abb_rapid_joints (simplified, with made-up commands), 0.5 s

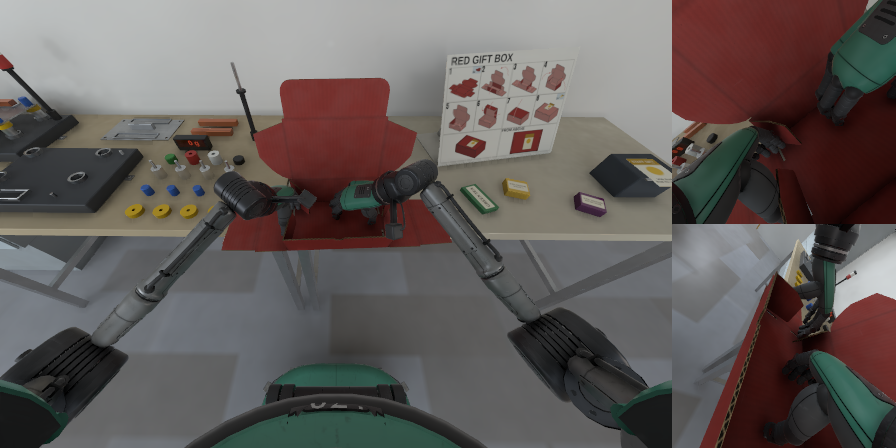R joints 33 23 -32 104 47 -74 -41, 503 -48 818, 24 -5 -97, 26 97 1, 71, tips 15 4 124, 21 92 125, 4 89 125, -13 90 122, -28 92 108. L joints 27 32 -33 117 20 -80 39, 492 113 824, 0 -8 -100, -100 9 0, 85, tips 14 3 124, 21 -97 126, 4 -97 125, -13 -97 122, -27 -95 107. Torso joints 232. Base. Head 0 45. Camera 137 0 1275, 60 0 -80, 0 -100 0
T_ROB_R: MoveAbsJ [32.6,23.1,-32.0,104.5,47.2,-73.9,-41.3], v10, fine, tool0;
T_ROB_R: g_MoveTo 71.4;
T_ROB_R: Set_thumb [14.6,4.3,124.3];
T_ROB_R: Set_index [21.0,92.2,124.9];
T_ROB_R: Set_middle [4.0,89.2,125.2];
T_ROB_R: Set_ring [-12.6,90.1,121.5];
T_ROB_R: Set_little [-28.0,91.8,108.3];
T_ROB_L: MoveAbsJ [27.0,31.5,-33.2,117.5,19.6,-80.3,38.9], v10, fine, tool0;
T_ROB_L: g_MoveTo 85.1;
T_ROB_L: Set_thumb [14.2,3.2,123.7];
T_ROB_L: Set_index [21.3,-96.6,125.7];
T_ROB_L: Set_middle [4.3,-97.1,125.4];
T_ROB_L: Set_ring [-12.7,-97.1,121.6];
T_ROB_L: Set_little [-27.3,-94.9,107.0];
Set_torso [232.1];
Set_base [0.0,0.0,0.0];
Set_head [0.1,45.0];

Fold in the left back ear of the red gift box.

T_ROB_R: MoveAbsJ [32.6,22.8,-32.6,103.1,46.7,-73.6,-41.7], v20, fine, tool0;
T_ROB_R: g_MoveTo 75.2;
T_ROB_R: Set_thumb [15.1,3.7,124.4];
T_ROB_R: Set_index [23.0,97.1,124.9];
T_ROB_R: Set_middle [4.0,89.4,125.2];
T_ROB_R: Set_ring [-12.7,90.3,121.6];
T_ROB_R: Set_little [-27.9,92.3,108.4];
T_ROB_L: MoveAbsJ [29.7,25.1,-38.8,115.1,8.8,-85.4,45.1], v60, fine, tool0;
T_ROB_L: g_MoveTo 96.0;
T_ROB_L: Set_thumb [16.8,16.6,121.1];
T_ROB_L: Set_index [21.4,-111.4,121.6];
T_ROB_L: Set_middle [4.3,-106.1,125.4];
T_ROB_L: Set_ring [-12.7,-107.1,121.6];
T_ROB_L: Set_little [-28.3,-103.9,102.0];
